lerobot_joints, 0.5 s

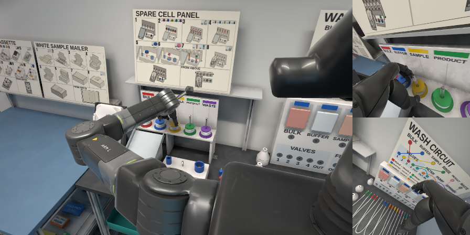R joints 109 44 -58 98 -100 110 -132, 450 -227 1344, -1 0 -100, 100 0 -1, 96, tips 15 -12 123, 21 106 124, 4 106 125, -13 107 122, -28 104 102. L joints 69 64 -70 92 42 -65 90, 582 425 1019, 29 -17 -94, -66 -74 -7, 47, tips 15 -15 124, 24 -77 125, 5 -77 125, -10 -42 56, -22 -41 51. Torso joints 363. Base. Camera -209 125 1567, 80 28 -53, 32 -95 -2
{"right_j1.pos": 109.4, "right_j2.pos": 44.5, "right_j3.pos": -58.0, "right_j4.pos": 97.6, "right_j5.pos": -100.5, "right_j6.pos": 110.5, "right_j7.pos": -132.2, "right_grip.pos": 100, "right_thumb_x.pos": 15.0, "right_thumb_y.pos": -11.9, "right_thumb_z.pos": 123.1, "right_index_x.pos": 21.1, "right_index_y.pos": 105.6, "right_index_z.pos": 124.2, "right_middle_x.pos": 4.0, "right_middle_y.pos": 106.2, "right_middle_z.pos": 125.3, "right_ring_x.pos": -12.5, "right_ring_y.pos": 106.7, "right_ring_z.pos": 121.6, "right_little_x.pos": -28.2, "right_little_y.pos": 104.3, "right_little_z.pos": 102.2, "left_j1.pos": 68.7, "left_j2.pos": 63.8, "left_j3.pos": -70.2, "left_j4.pos": 92.3, "left_j5.pos": 42.2, "left_j6.pos": -65.3, "left_j7.pos": 89.5, "left_grip.pos": 49, "left_thumb_x.pos": 14.8, "left_thumb_y.pos": -15.1, "left_thumb_z.pos": 124.2, "left_index_x.pos": 24.2, "left_index_y.pos": -77.3, "left_index_z.pos": 125.3, "left_middle_x.pos": 5.3, "left_middle_y.pos": -76.7, "left_middle_z.pos": 124.8, "left_ring_x.pos": -10.2, "left_ring_y.pos": -42.1, "left_ring_z.pos": 56.1, "left_little_x.pos": -22.0, "left_little_y.pos": -41.1, "left_little_z.pos": 50.9, "t1.pos": 363.5, "forward.pos": 0.0, "left.pos": 0.0, "turn_left.pos": 0.0}

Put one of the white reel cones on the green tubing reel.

{"right_j1.pos": 109.4, "right_j2.pos": 44.5, "right_j3.pos": -58.0, "right_j4.pos": 97.5, "right_j5.pos": -100.6, "right_j6.pos": 110.4, "right_j7.pos": -132.3, "right_grip.pos": 100, "right_thumb_x.pos": 14.9, "right_thumb_y.pos": -11.9, "right_thumb_z.pos": 123.1, "right_index_x.pos": 21.1, "right_index_y.pos": 105.6, "right_index_z.pos": 124.2, "right_middle_x.pos": 3.9, "right_middle_y.pos": 106.2, "right_middle_z.pos": 125.3, "right_ring_x.pos": -12.6, "right_ring_y.pos": 106.7, "right_ring_z.pos": 121.6, "right_little_x.pos": -28.2, "right_little_y.pos": 104.3, "right_little_z.pos": 102.2, "left_j1.pos": 70.8, "left_j2.pos": 61.7, "left_j3.pos": -71.4, "left_j4.pos": 110.6, "left_j5.pos": 39.5, "left_j6.pos": -84.8, "left_j7.pos": 103.0, "left_grip.pos": 54, "left_thumb_x.pos": 14.8, "left_thumb_y.pos": -12.8, "left_thumb_z.pos": 124.1, "left_index_x.pos": 24.1, "left_index_y.pos": -80.0, "left_index_z.pos": 125.2, "left_middle_x.pos": 6.3, "left_middle_y.pos": -80.4, "left_middle_z.pos": 124.7, "left_ring_x.pos": -10.1, "left_ring_y.pos": -40.7, "left_ring_z.pos": 65.0, "left_little_x.pos": -20.6, "left_little_y.pos": -39.5, "left_little_z.pos": 59.0, "t1.pos": 363.4, "forward.pos": 0.1, "left.pos": 0.2, "turn_left.pos": 0.0}
